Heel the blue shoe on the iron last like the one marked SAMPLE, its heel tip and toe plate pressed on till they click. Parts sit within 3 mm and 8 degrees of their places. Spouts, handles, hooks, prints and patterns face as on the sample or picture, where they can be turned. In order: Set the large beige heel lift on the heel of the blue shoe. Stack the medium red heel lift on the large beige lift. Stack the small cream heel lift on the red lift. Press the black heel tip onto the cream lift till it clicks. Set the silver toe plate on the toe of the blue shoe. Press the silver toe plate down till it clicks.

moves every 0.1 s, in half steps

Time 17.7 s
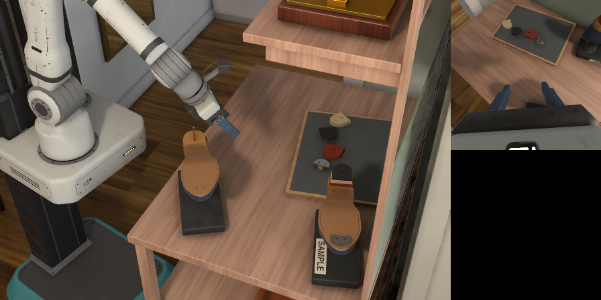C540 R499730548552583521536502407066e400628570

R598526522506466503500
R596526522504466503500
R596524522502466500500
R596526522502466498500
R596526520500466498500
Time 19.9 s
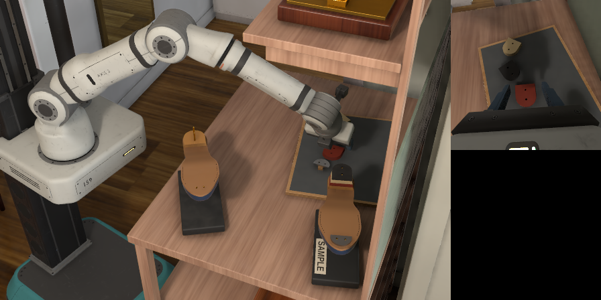C540 R563757562527582551589500454066e465672555

R496516497
R498518500
R498514500
R498506500
hold
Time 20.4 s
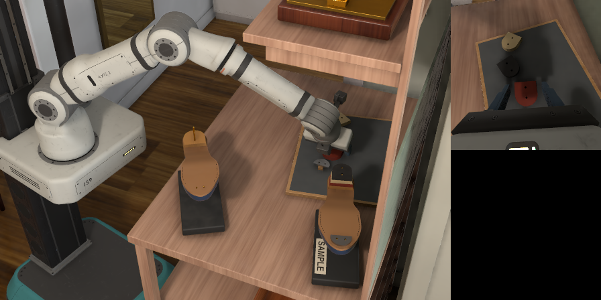C540 R562761562526582551589500455066e465673554

hold
R500500502500500500460
R500500500500500500460
R500498500500500500460
hold
R500500500500500500460
R500500500500500500460
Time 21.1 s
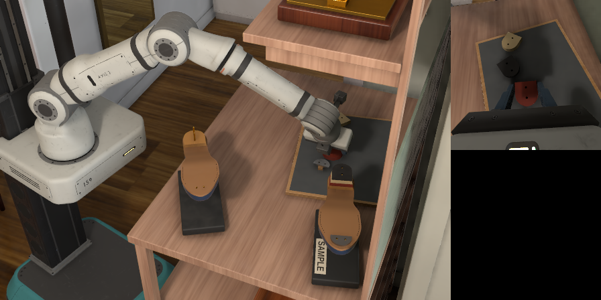C540 R562761562526582551589500455048e465674555

R500500500500500500490
R500500500500500500490
R500500500500500500490
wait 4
R498494502
R500484502
R500462500501504496500
R500442498503510494500
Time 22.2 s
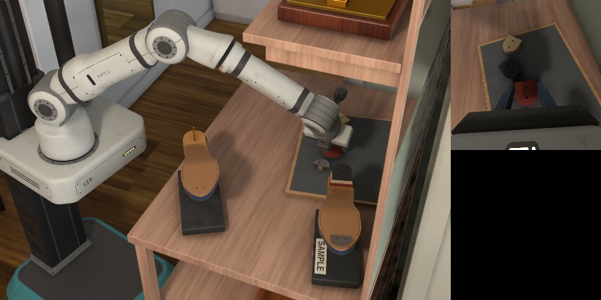C540 R562757562528581551588499453048e464671555

R498428500506522491500
R494424499506530487500
R484430497508534489500
R476442496508536491500
R472454497507536493500
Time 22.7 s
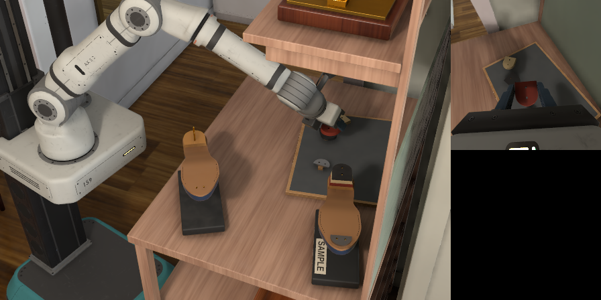C540 R560740561546575547575495434048e450655558

R468460497509536493500
R466466496509536495500
R464470494507538497500
R462474496507538497500
R460478495507536497500
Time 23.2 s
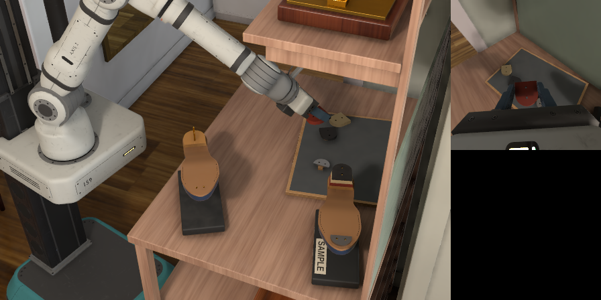C540 R550730560565569530543498410048e434642564

R461482493507536497500
R461484493507538497500
R458486495504538499500
R456488495504538499500
R457488493504538499500
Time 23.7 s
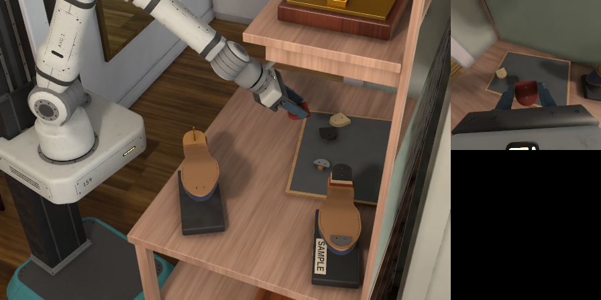C540 R539725558574566509509503400048e420634570

R457490493506538499500
R457490493504538499500
R454492494504538501500
R452494494504538501500
R452494494504538501500
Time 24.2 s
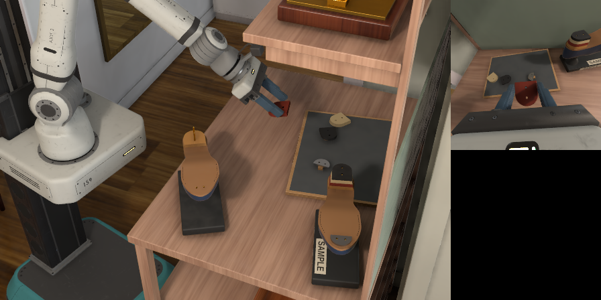C540 R526723556574566485473508404048e408630575

R452492494506538501500
R450492494506538501500
R448494493506536501500
R448492493506536503500
R448492495506538503500
